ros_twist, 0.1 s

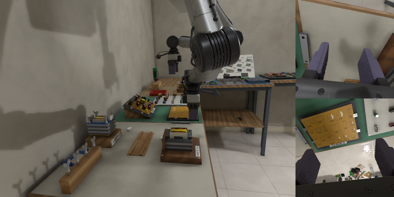R 143 -260 253, 0 0 -100, 1 -100 0, 94. L 3 45 83, 0 1 -100, -9 100 1, 52. Base. Camera -59 857 379, 32 -92 -25, -95 -31 -7

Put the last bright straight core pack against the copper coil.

right_twist: {linear: {x: 0.000, y: 0.000, z: 0.000}, angular: {x: 0.00, y: 0.00, z: 0.00}}
right_gripper: {position: 0.094}
left_twist: {linear: {x: 0.039, y: -0.214, z: -0.026}, angular: {x: -0.03, y: 0.01, z: -0.04}}
left_gripper: {position: 0.052}
cmd_vel: {linear: {x: 0.000, y: 0.000}, angular: {z: 0.00}}
